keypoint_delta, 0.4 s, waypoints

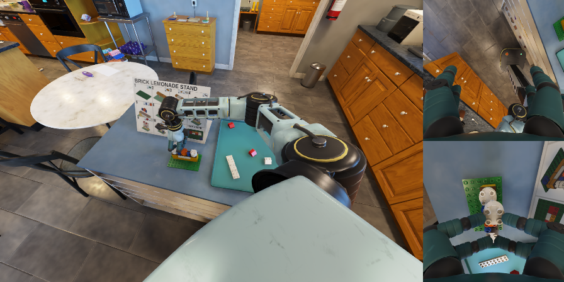R -144 547 390, 1 100 -1, 23 0 97, 20, tips 19 -17 109, 19 18 109, -19 9 105, -19 -9 105. L -465 82 -82, 0 100 0, 75 0 66, 112, tips 19 66 131, 19 -66 131, -19 -66 131, -19 66 131. Base. Head -41 52. Camera 646, 0 79 61, 100 0 0

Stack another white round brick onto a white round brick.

R483504492502499517492499489t500505497i500491495m500500500r500500500 L500500500501499499501500499 B500500500 E501500
